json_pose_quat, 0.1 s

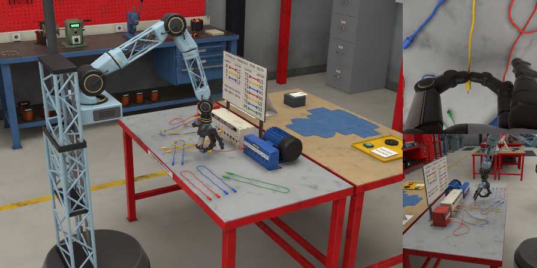R 657 -120 47, 3 1 -100, 94 34 3, 0, tips 0 -14 157, 30 99 175, 0 7 160, -30 98 175. Camera -655 -2411 1222, 45 81 -38, 87 -49 0
{"arm": {"position": [0.657, -0.120, 0.047], "rotation": [0.008, 0.575, 0.818, 0.012], "gripper": 0.000, "thumb": [0.000, -0.014, 0.157], "index": [0.030, 0.099, 0.175], "middle": [0.000, 0.007, 0.160], "ring": [-0.030, 0.098, 0.175]}}

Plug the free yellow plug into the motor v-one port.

{"arm": {"position": [0.659, -0.123, 0.052], "rotation": [0.011, 0.557, 0.831, 0.017], "thumb": [0.000, -0.006, 0.153], "index": [0.030, 0.097, 0.176], "middle": [0.000, -0.005, 0.152], "ring": [-0.030, 0.095, 0.176]}}
